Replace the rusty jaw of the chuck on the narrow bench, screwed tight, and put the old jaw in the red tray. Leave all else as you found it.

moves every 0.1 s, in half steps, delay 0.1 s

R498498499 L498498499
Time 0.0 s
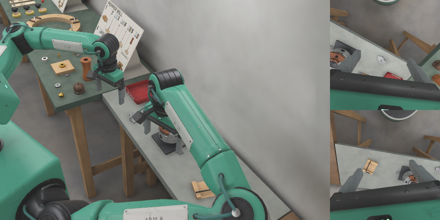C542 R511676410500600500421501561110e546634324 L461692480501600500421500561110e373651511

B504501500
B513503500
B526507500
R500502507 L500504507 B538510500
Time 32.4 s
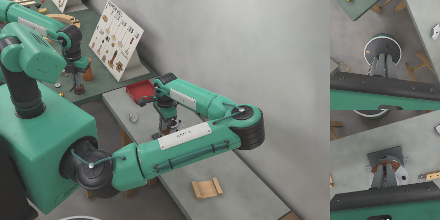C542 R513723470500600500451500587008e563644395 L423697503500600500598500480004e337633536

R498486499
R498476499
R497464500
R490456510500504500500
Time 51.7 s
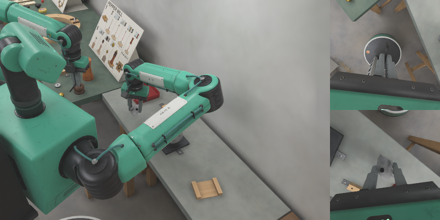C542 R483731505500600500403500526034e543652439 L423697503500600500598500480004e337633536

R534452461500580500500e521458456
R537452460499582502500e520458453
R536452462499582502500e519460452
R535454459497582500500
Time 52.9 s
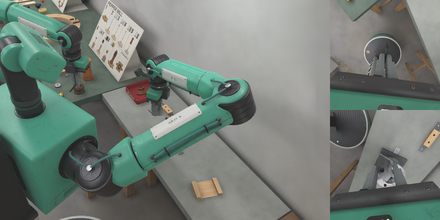C542 R507710479500600500544500590034e555631405 L423697503500600500598500480004e337633536

R535516459500570500500e508494459
R527524470498556499500e508500473
R518528479498542499500e507508488
R510526487500526500500e505510496
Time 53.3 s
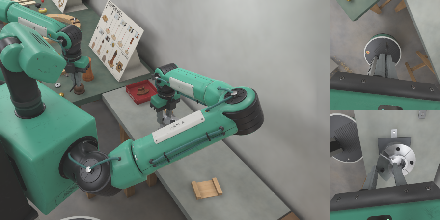C542 R514715472500600500579500561034e557630395 L423697503500600500598500480004e337633536

R503518492500512500500
R498510496
hold
R498498499
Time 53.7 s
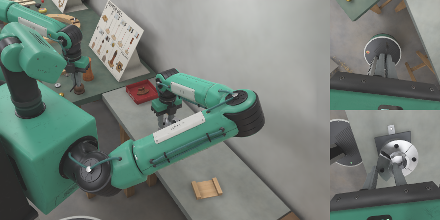C542 R515718471500600500584500554034e558631395 L423697503500600500598500480004e337633536

hold
hold
R498500499500504500500
R496504499500506500500
R496508499
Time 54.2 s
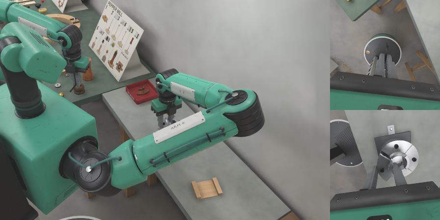C542 R515719471500600500585500552034e558631395 L423697503500600500598500480004e337633536

R498508499
R498508499
R500508497
R500510497
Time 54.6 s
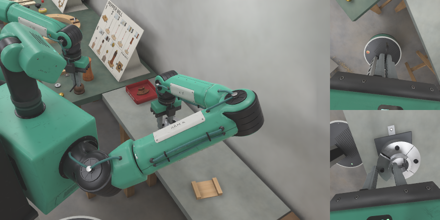C542 R515721471500600499586500552034e558632396 L423697503500600500598500480004e337633536

R501510498
R501510498
R501510498
R498508499
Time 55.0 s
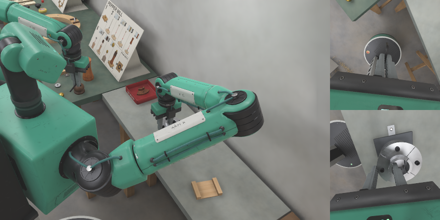C542 R515723471500600499586500552034e559633397 L423697503500600500598500480004e337633536

R498506499
hold
hold
hold
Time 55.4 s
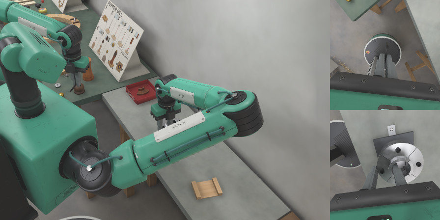C542 R515725471500600499586500552034e559634397 L423697503500600500598500480004e337633536

R501500498500500500512
hold
hold
R498498499
R497494498
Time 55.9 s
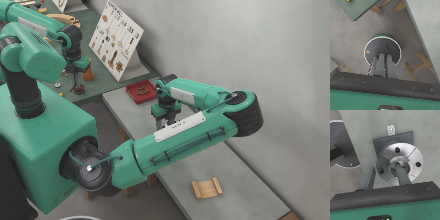C542 R515725471500600499586500552046e559634398 L423697503500600500598500480004e337633536

R497488498
R500478497 L506498495
R500466497 L517500490500498500500
R501454496499504504479e498484483 L539502481500496500500
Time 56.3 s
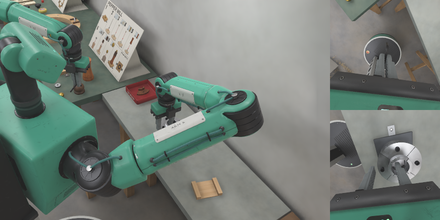C542 R515722471500600499586500552046e559633397 L424697503500600500598500480004e338633537

R503446492499508512500e500488473 L562504474500494500500
R508444486497514520500e509502457 L588506466501492498500
R515452476493520532500e520522443 L605508459501490498500
R522460467492526544500e527540428 L615508453500490500500
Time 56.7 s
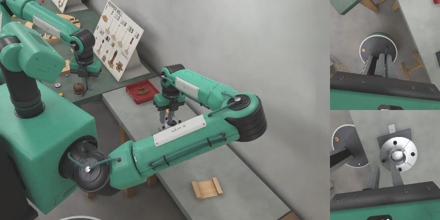C542 R516711470490599498589510545025e559631390 L438699497500600500599500485004e354626538

R530470460493532552500e530556413 L616508452500490500500
R535476454494536558500e527568403 L616508452501488498500
R537480450495538561500e521572398 L617508453500488497500
R537482450497540560500 L616508452500490497500
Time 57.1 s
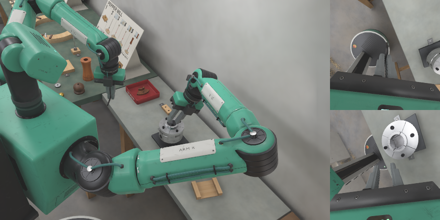C542 R523706461453588501586546522025e565641372 L463701488499600500600501493004e384620535

R534482451499540559500 L615508456500490497500
R534480451501540558500 L615508456501488498500
R534478451505542556500 L615508456501488498500
R539478451508544556500 L609512457500490497500
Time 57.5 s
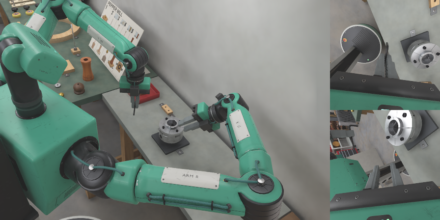C542 R530702451423561520562578501025e565656350 L487703478499600500600501501004e409621527

R543478452511544553500 L603516459500490497500
R552478457512544551500 L584520468500492497500
R560478463516546549500 L564524475501494498500
R564480471515544544500 L540524487501496498500
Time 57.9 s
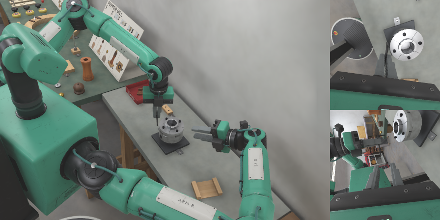C542 R541698441418527550527596493025e558669328 L508707469499600500600501507004e429625517

R561482475514540535500 L519522494
R548486483511530526500 L503514500
R533490490508520516500
R519492494503512510500 L496500502
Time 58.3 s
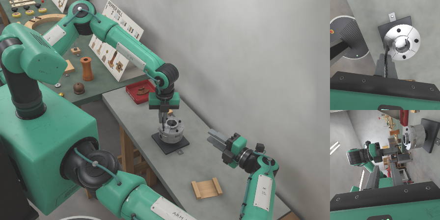C542 R553695436430503572503600499025e550674316 L512711468500600500600500508004e435629514

R507496498502506504500
hold
hold
hold
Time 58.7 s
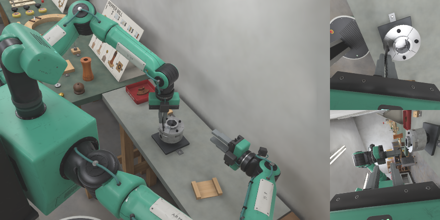C542 R555695436433500574500600500025e549675314 L512711468500600500600500508004e435629514

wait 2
R493498502
hold
R493496502
hold
L496498499
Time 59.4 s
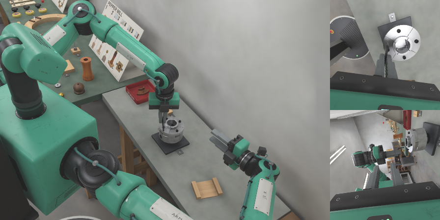C542 R554695436433500574500600500025e549675314 L512711468500600500600500508004e435629514

hold
L498498496
L502500491503500500500
L506500482504500501500
L506502475507500500500
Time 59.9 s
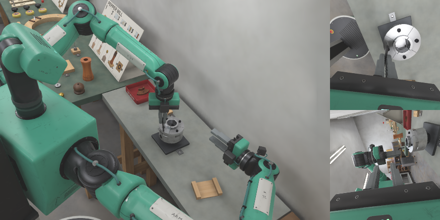C542 R554695437433500574500600500025e549675314 L512711468500600501600500508004e435629513

L506504475
L503506482503500500500
L500506493
L498506499
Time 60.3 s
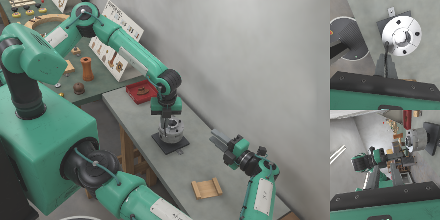C542 R554695436433500574500600500025e549675314 L514713463499600504600500508004e439628509

L497506498500502500500
L495504496500508500500
L494502498501518498500
L490500500500526500500
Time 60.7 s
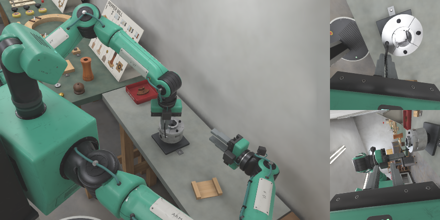C542 R554695437433500574500600500025e549675314 L514714463499600505600500506004e440629508

L487500500500530500500
L489500502500528500500
L492500501500518500500
L496500499500502500500
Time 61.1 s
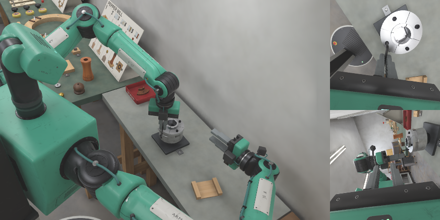C542 R554695437433500574500600500025e549675314 L512714463501600505599500486004e439630510

L498500499500490500500
L500500500500488500500
L500500500500490500500
hold
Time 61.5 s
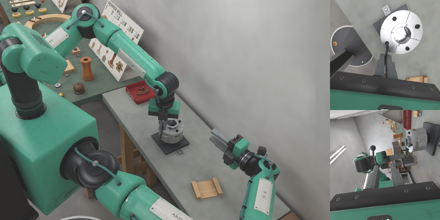C542 R554695437433500574500600500025e549675314 L513715463501600505599500488004e439630510

hold
L497500498513502500500
L495502496524502498516
L497502498520500497500
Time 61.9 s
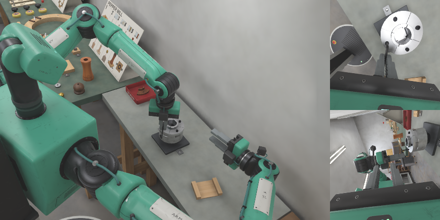C542 R554695437433500574500600500025e549675314 L513715462501600508600500490004e440629508

Le509490482
hold
L496498499500500500540
L489498492500500500540
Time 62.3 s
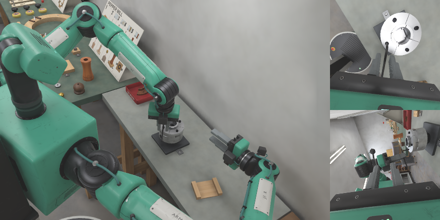C542 R554695437433500574500600500025e549675314 L513716462502599516600500491020e441626504

L479500484500502500534
R497498498 L459504482497500500500
L442506484494500501500
L426504502489500502500
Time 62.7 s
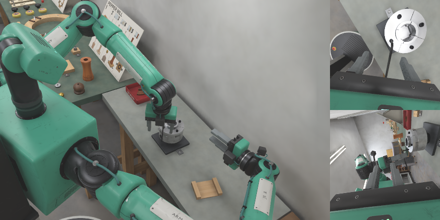C542 R554695436433500574500600500025e549675314 L509716460501599516600500490075e440624504

L422502524484500501500
L434500548482498501500
L455500567482498501500
L488500576486500502500
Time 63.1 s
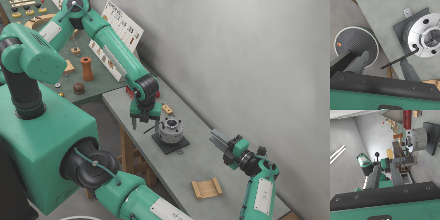C542 R554695436433500574500600500025e549675314 L495717464501600506600500490075e429624516

L515500576
L545498561
L567498537
L576498502
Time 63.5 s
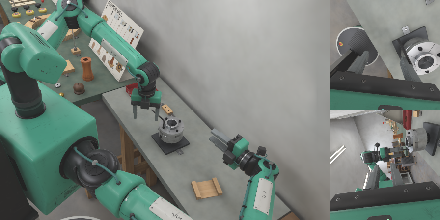C542 R554695437433500574500600500025e549675314 L497717479500600499600500490075e422630525

L572498471
L549498441
L522498424
L486498422
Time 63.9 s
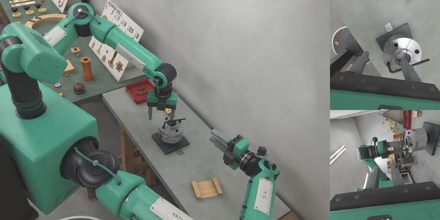C542 R554695436433500574500600500025e549675314 L511717475499600500600501490075e433633518

L455498434
L429496462
L419498492498502499500
L424498528
